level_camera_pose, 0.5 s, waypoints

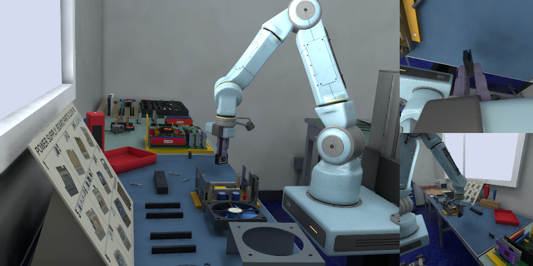R 93 326 1224, -1 100 0, -62 -1 79, 13. Base. Camera 411, 1 21 98, 100 -6 0
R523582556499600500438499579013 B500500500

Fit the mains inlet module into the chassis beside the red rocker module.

R533570535498600499406499534000
